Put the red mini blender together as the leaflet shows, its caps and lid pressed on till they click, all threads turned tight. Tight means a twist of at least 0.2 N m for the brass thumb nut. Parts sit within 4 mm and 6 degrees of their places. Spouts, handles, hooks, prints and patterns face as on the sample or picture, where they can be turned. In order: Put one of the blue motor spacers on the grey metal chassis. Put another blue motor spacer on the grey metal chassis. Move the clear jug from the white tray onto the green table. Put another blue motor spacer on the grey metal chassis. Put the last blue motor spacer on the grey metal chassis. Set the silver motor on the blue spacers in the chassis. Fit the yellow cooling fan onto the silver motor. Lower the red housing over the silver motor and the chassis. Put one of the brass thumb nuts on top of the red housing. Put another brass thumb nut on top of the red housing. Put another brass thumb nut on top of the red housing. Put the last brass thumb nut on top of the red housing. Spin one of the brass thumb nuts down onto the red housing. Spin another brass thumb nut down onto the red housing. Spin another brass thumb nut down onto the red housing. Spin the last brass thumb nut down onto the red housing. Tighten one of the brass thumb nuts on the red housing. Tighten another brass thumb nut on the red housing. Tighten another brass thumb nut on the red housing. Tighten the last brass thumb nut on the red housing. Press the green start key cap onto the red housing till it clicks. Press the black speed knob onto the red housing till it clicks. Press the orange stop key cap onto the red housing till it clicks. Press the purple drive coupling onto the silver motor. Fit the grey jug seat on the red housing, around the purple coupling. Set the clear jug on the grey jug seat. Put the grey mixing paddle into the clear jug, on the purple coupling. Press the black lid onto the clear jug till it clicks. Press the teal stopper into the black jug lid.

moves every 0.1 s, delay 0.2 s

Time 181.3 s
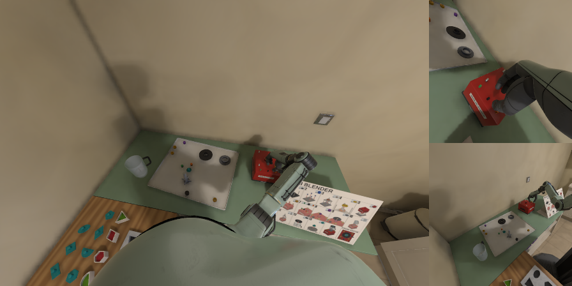C549 R587693367501600501472499596030t519532649i531580650m508581650r486549579e537651281 E471549

R451513480500487501500
R451513480500487501500
R451513479499487501500
R451513479499487501500
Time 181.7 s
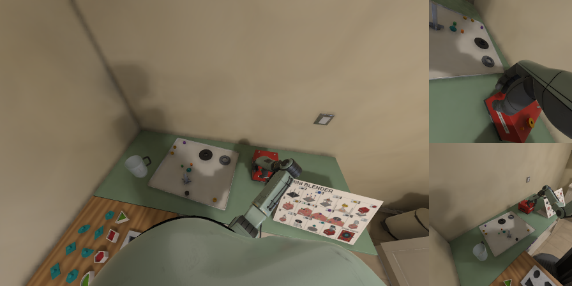C549 R565699358501600501454499589030t519532649i531580650m508581650r487549579e525659272 E471549

R451512480499488501500
R451512480499488501500
R452512480500487501500
R452512480500487501500
